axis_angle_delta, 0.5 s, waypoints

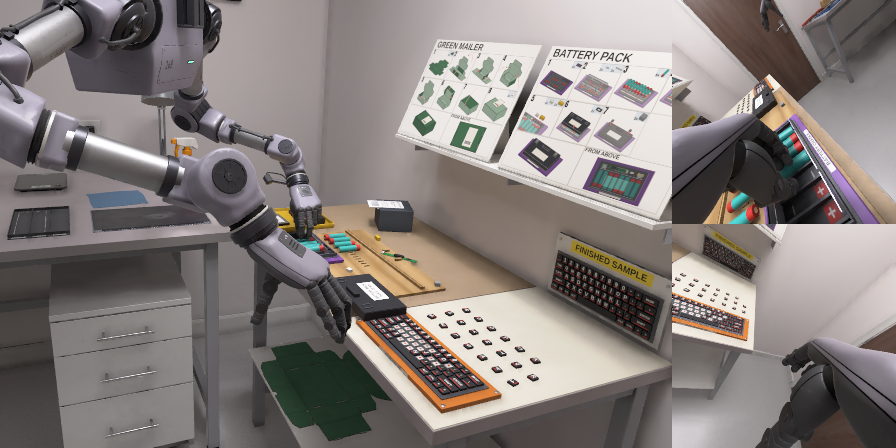R 420 -478 215, 0 0 -100, 100 0 0, 96, tips 15 -12 123, 26 105 124, 5 106 125, -16 106 122, -40 102 103. L 302 336 50, 8 -5 -100, -48 87 -8, 17, tips 15 -30 125, 22 -60 124, 5 -63 125, -11 -40 65, -27 -37 58. Base. Camera 517 -1169 593, -7 95 -32, 99 10 6

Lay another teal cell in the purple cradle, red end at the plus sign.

right position: 0.0 -0.1 0.0; rotation: -0.58 0.81 0.09 0.1; thumb: 0.0 0.0 0.0
left position: 3.3 -1.6 2.3; rotation: 0.54 0.82 0.19 2.7; gripper: 2.0; thumb: 0.0 0.0 0.0; index: 0.1 -0.4 0.1; middle: 0.0 0.0 0.0; ring: 0.0 0.0 0.1; little: 0.0 0.0 0.1
base: 0.0 0.0 0.0
